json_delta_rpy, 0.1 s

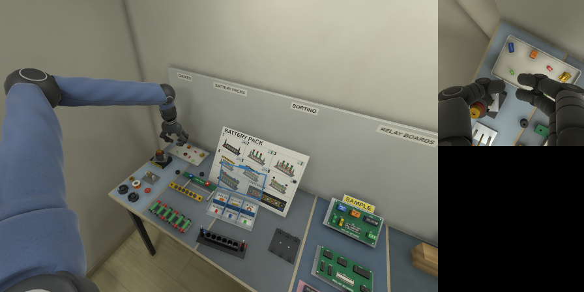R 666 -850 99, 19 -14 -97, -79 -60 -7, 19, tips 0 -21 159, 15 20 160, -15 19 160. Base. Camera -146 -382 845, 53 -54 -65, -71 -70 1

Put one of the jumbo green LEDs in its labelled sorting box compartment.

{"arm": {"position": {"x": 2.1, "y": -2.1, "z": -5.4}, "rotation": {"roll": 1.7, "pitch": 1.5, "yaw": 5.6}}}
